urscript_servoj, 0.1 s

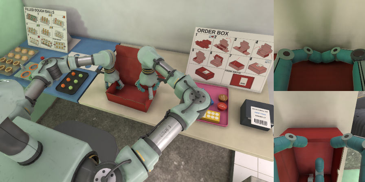R joints 94 32 -84 92 138 -124 -44, 521 -162 901, -4 -2 -100, -85 53 3, 47, tips 0 -32 133, 26 15 133, -28 17 134. L joints 86 19 -88 80 120 -108 -56, 562 79 812, 1 0 -100, 88 47 1, 6, tips 0 11 128, 6 1 128, -14 -9 128. Torso joints 252. Base. Camera -17 -370 1593, 58 30 -76, 37 -92 -8
servoj([1.6350, 0.5520, -1.4679, 1.6067, 2.4066, -2.1589, -0.7660]) # right
rq_move(170) # right
set_thumb([0.000, -0.032, 0.133]) # right
set_index([0.026, 0.015, 0.133]) # right
set_middle([-0.028, 0.017, 0.134]) # right
servoj([1.5034, 0.3356, -1.5416, 1.3998, 2.1008, -1.8905, -0.9780]) # left
rq_move(243) # left
set_thumb([0.000, 0.011, 0.128]) # left
set_index([0.006, 0.001, 0.128]) # left
set_middle([-0.014, -0.009, 0.128]) # left
set_torso([0.252])
set_base([0.000, 0.000, 0.0000])

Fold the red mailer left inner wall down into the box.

servoj([1.6324, 0.5531, -1.4689, 1.6044, 2.4037, -2.1611, -0.7688]) # right
rq_move(176) # right
set_thumb([0.000, -0.030, 0.133]) # right
set_index([0.024, 0.014, 0.132]) # right
set_middle([-0.026, 0.016, 0.133]) # right
servoj([1.4897, 0.3331, -1.5435, 1.3923, 2.0944, -1.8851, -0.9873]) # left
rq_move(255) # left
set_thumb([0.000, 0.001, 0.122]) # left
set_index([-0.011, 0.007, 0.115]) # left
set_middle([0.002, 0.002, 0.117]) # left
set_base([0.000, 0.000, -0.0001])
